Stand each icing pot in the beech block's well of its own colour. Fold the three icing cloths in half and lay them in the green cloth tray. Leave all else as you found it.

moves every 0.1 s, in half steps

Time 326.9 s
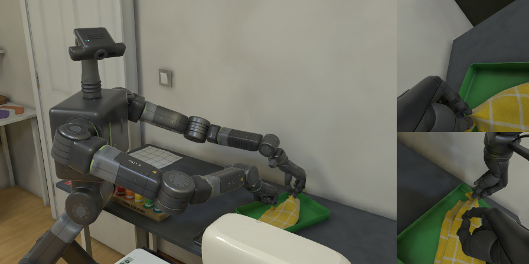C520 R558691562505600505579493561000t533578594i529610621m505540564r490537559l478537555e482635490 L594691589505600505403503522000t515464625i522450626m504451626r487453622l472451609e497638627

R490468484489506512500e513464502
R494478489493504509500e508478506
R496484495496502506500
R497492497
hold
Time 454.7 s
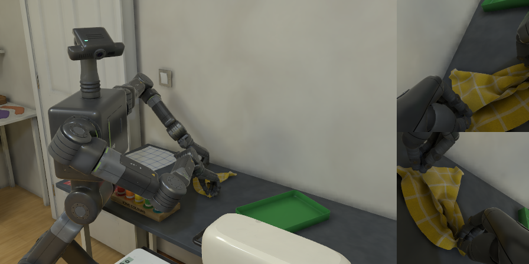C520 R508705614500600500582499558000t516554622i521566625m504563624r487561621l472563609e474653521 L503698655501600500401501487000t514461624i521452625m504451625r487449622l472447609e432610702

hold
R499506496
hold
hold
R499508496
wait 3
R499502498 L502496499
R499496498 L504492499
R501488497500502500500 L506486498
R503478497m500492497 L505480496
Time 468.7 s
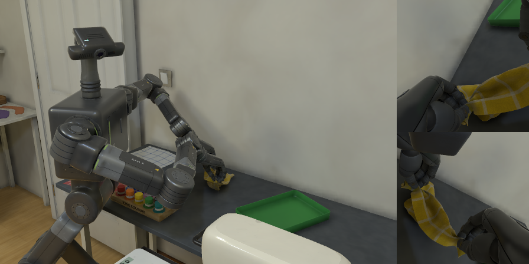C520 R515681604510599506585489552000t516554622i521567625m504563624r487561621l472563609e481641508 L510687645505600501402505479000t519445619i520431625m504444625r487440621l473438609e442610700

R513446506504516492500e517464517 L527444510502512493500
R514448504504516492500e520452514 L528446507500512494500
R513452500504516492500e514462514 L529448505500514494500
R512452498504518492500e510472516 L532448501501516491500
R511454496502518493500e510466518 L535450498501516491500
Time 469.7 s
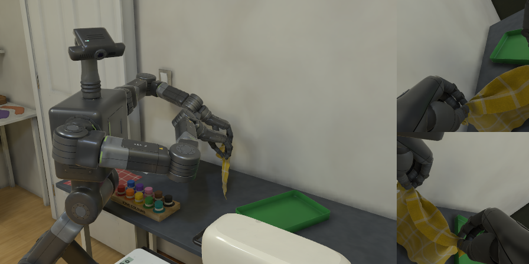C520 R522656604525597505594474522000t516554622i521567625m504563624r487561621l472563609e487624516 L529661646518598498402518507000t519444619i520431625m504445625r487440621l473438609e438608701

R510468492502520493500e505456521 L540458486499516492500r500501500
R509472488499520492500e503466520 L543462483499516492500
R509476488500518494500e500482519 L543466477499516492500
R509478488500518494500e500488517 L544470474499516492500
R507478489500518494500e500482517 L541474473498514494500i500515496
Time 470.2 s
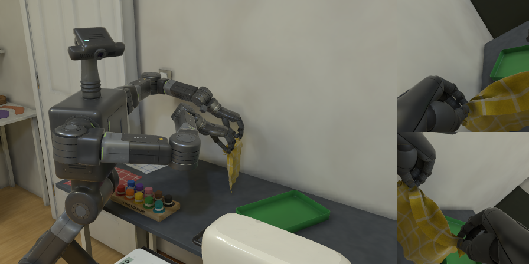C520 R525650602531595501595469506000t516554622i521567625m504563624r487561621l472563609e488617520 L539652642524597495405524520000t520444619i520431625m504445625r487441621l473438609e445606699

R507480489500516494500e500478517 L538476474498514494500
R506484492501514496500e500474513 L533478478500512494500
R504488492501512497500e500478513 L524484483501510496500
R502490493501508497500 L515488488499506496500
R501492496499504498500 L508490493499504498500
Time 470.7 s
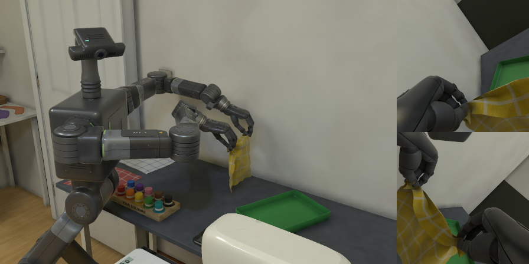C520 R527646600535594497593465493000t516554622i521567625m504563624r487561621l472563609e488611522 L549647637527596491409529530000t520442618i520430625m504449623r487441621l473438609e452605697

L502494495
hold
hold
hold
hold
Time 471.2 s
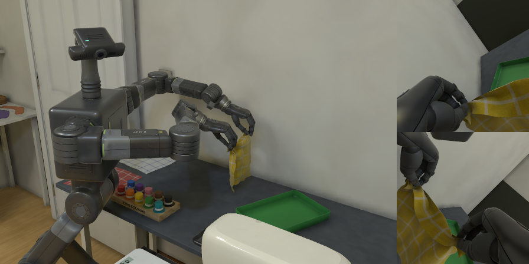C520 R527646600535593497593464493000t516554622i521567625m504563624r487561621l472563609e488611523 L550647636527596491409529531000t520442618i520430625m504449623r487441621l473438609e453605697

L497498497
R495498498 L495498498
hold
hold
hold
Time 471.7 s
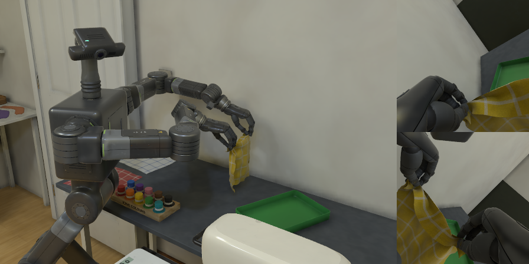C520 R527646600535593497593464493000t516554622i521567625m504563624r487561621l472563609e488611523 L549647636527596491409529531000t520442618i520430625m504449623r487441621l473438609e452605697

hold
hold
hold
hold
hold
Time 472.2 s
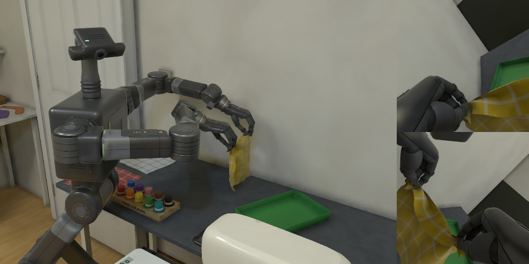C520 R527646600535593497593465493000t516554622i521567625m504563624r487561621l472563609e488611523 L549647636527596491409529531000t520442618i520430625m504449623r487441621l473438609e452605697

hold
hold
hold
hold
hold
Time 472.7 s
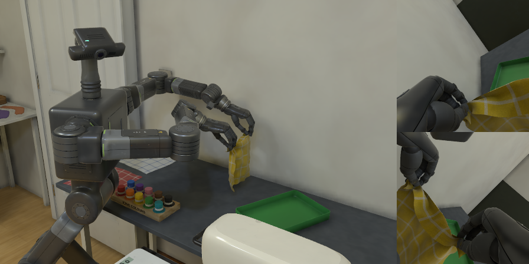C520 R527646600535593497593464493000t516554622i521567625m504563624r487561621l472563609e488611523 L549647636527596491409529531000t520442618i520430625m504449623r487441621l473438609e452605697

hold
hold
hold
hold
hold
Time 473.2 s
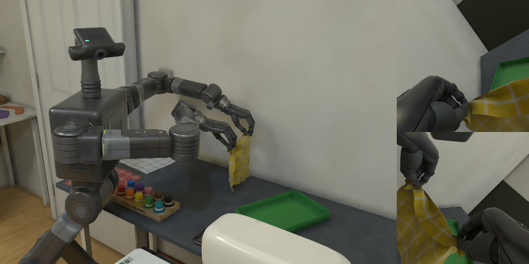C520 R527646600535593497593464493000t516554622i521567625m504563624r487561621l472563609e488611523 L549647636527596491409529531000t520442618i520430625m504449623r487441621l473438609e452605697

hold
hold
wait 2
R499498498502502499500 L502498493499502498500
R502500495502504499500 L507498489499504498500
R504504494499506498500 L512502485499506498500
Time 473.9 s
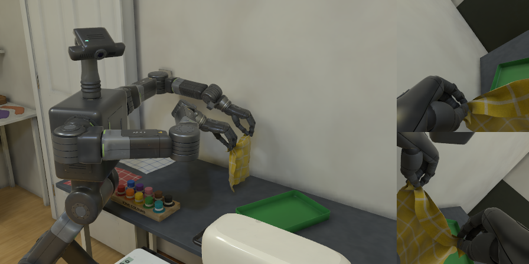C520 R527646600535593497593464492000t516554622i521567625m504563624r487561621l472563609e488611523 L550647636528596490410530532000t520442618i520430625m504449623r487441621l473438609e453605696

R506508494499510498500 L517504483499508498500
R508510493499512498500 L524506477499510496500e526492491
R511512490499514498500 L530506470497512497500
R512514487499514498500 L533504467496514495500
R512514487499516498500 L533506467498514494500
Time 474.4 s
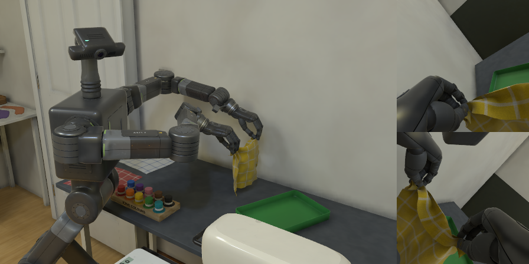C520 R530649598536593493591463483000t516554622i521567625m504563624r487561621l472563609e487613526 L557649630529595486414532540000t520442618i520430625m504449622r487441621l473438609e461604693

R513514489499516498500 L531506468498514494500
R513514489499516498500 L531508468498514494500
R513514489499516498500 L533508467496514495500
R511514490501514497500 L533506467496514495500t499484490
R513514489501516497500 L533506467498514494500
